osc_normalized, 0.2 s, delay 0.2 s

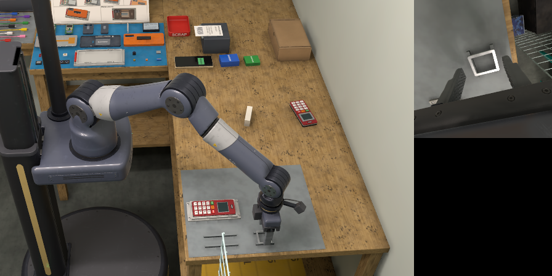R 564 -343 35, 0 1 -100, -1 -100 -1, 64. Base. Camera 223 -1339 1410, 11 71 -70, 99 -11 4

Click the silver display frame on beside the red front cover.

[-0.002, -0.003, -0.050, 0.000, 0.000, 0.000, -0.02, 0.000, 0.000, 0.000]
